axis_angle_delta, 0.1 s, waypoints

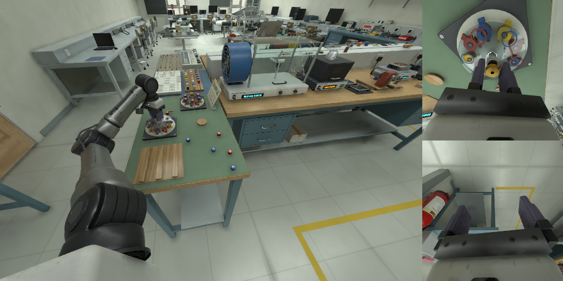R 363 -514 236, 0 0 -100, 0 100 0, 94. L 144 757 79, 0 0 -100, -68 73 0, 30. Base. Head 69 45. Camera 189 76 511, 25 67 -70, 93 -36 0

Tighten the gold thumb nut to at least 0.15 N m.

right position: 0.0 0.0 0.1
left position: 0.1 0.0 0.1; rotation: 0.00 0.00 1.00 53.2
base: -0.1 0.0 0.0
head: -0.5 0.0
